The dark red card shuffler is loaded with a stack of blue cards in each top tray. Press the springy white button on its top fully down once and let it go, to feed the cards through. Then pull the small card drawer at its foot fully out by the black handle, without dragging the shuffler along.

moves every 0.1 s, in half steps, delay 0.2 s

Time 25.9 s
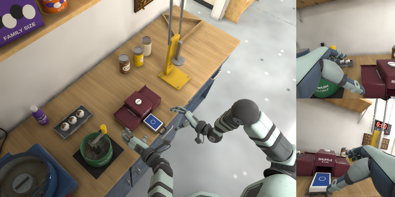C558 R543746371417554513478446581081t513490603i518589604m503589605r489590602e590666339 L496731347489559580591538484081t513510603i517414605m503411605r490412602e512673249

hold
hold
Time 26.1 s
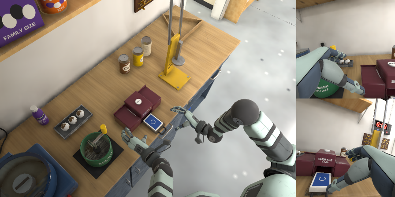C558 R543746371417554513478446581081t513490603i518589604m503589605r489590602e590666339 L496731347489559580591538484081t513511603i517414605m503411606r489410602e512673249

hold
hold
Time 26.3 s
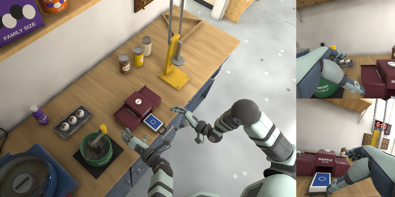C558 R543746371417554513478446581081t513490603i518589604m503589605r489590602e590666339 L496731347489559580591538484081t512511603i517414605m503411605r489410602e512673249

hold
hold
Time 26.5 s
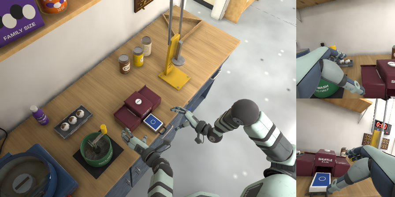C558 R543746371417554513478446581081t513490603i518589604m503589605r489590602e590666339 L496731347489559580591538484081t512511603i517414605m503411605r489410602e512673249

done
